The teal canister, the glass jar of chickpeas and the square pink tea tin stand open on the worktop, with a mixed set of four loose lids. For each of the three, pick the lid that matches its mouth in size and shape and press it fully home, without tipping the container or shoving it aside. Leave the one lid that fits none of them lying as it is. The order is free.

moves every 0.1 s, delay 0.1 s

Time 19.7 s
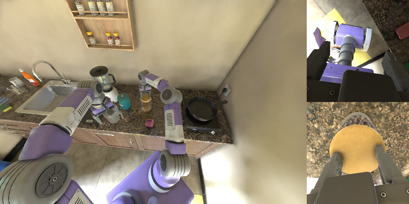C551 R484675409500600501597500524061e526606348 L437633330500600500578500562094e439570256

hold
hold
R500512500
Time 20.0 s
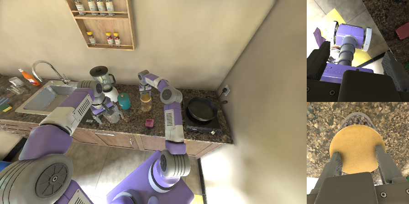C551 R484675409500600501597500524061e526606347 L437633330500600500578500562094e439570256

R500503499
R501494494500501500500
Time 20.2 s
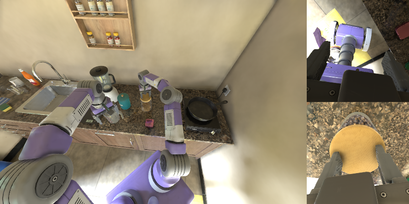C551 R484675408500600500597500524061e526606347 L437633330500600500578500562094e439570256

R503487486500502500533
R505491472501504500500
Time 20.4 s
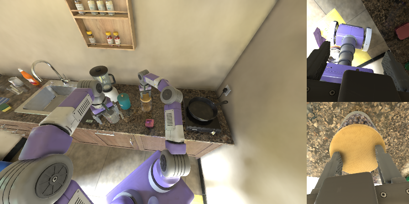C552 R485675406500600500597500523060e527604345 L437633329500600500578500562094e439570254

R506505459502507501500
R507517454503509501500
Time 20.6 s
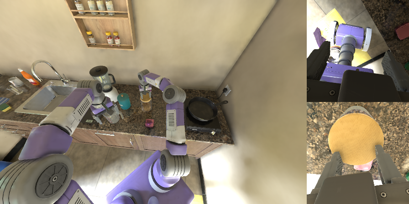C552 R486672401500600501598500521060e530599343 L437633330500600500578500562094e439570255

R507523454503510500500
R506526455502510500500
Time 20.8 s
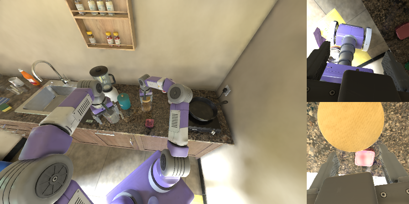C552 R487677389500600504599500512087e536590335 L437633330500600500578500562094e439570255

R505527456502510500500
R506528456502510500500
